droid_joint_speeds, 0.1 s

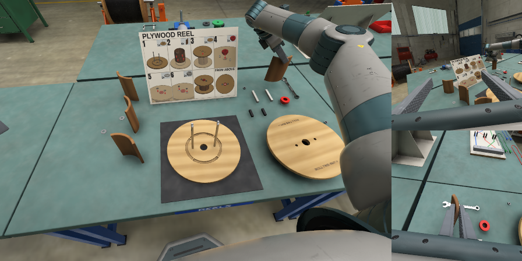R joints 88 36 -93 48 -130 101 108, 748 -606 1013, -10 -69 -72, -99 15 0, 11. L joints 9 32 47 144 -85 80 -5, 452 323 1200, 75 -65 -7, -65 -76 5, 128. Torso joints 728. Base. Camera 128 -20 1446, 59 -16 -79, -26 -97 0

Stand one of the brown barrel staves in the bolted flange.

[0.09, 0.46, -0.01, 1.24, -0.03, 0.08, 0.03, 1.00, 0.00, 0.00, 0.01, 0.01, 0.00, 0.00, 0.00, 0.00, 0.001, 0.000, 0.000, 0.00]
